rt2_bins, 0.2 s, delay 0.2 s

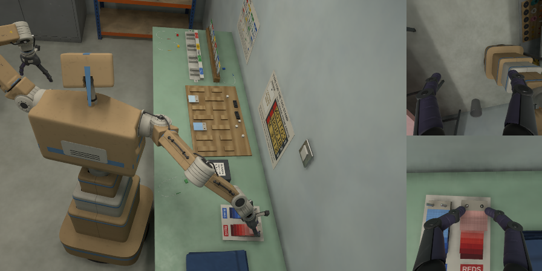R -175 -811 65, 9 -50 -86, -98 -19 0, 37, tips 0 -25 146, 0 28 147. L 289 413 235, 0 0 -100, 0 -100 0, 126, tips 0 75 146, 0 -74 147. Base. Camera -859 -441 1528, 62 -2 -79, 16 -98 15

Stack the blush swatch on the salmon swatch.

0 128 128 124 128 128 128 210 128 128 128 128 128 128 128 128 128 128 128 128 0 128 128 128 128 128 128 128 128 128
